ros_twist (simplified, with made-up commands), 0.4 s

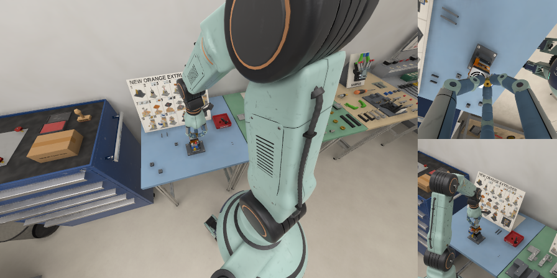R 374 -45 153, 1 0 -100, -90 44 -1, 11, tips 0 -13 146, 12 7 146, -11 7 146. Base. Camera 27 164 678, 45 -36 -82, -63 -77 0

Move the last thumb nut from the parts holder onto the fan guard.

twist: {linear: {x: 0.001, y: -0.001, z: -0.007}, angular: {x: 0.00, y: 0.00, z: 0.00}}
gripper: {position: 0.000}
thumb: {thumb_x: 0.000, thumb_y: 0.000, thumb_z: 0.000}
index: {index_x: 0.000, index_y: 0.000, index_z: 0.000}
middle: {middle_x: 0.000, middle_y: 0.000, middle_z: 0.000}
cmd_vel: {linear: {x: 0.000, y: 0.000}, angular: {z: 0.000}}
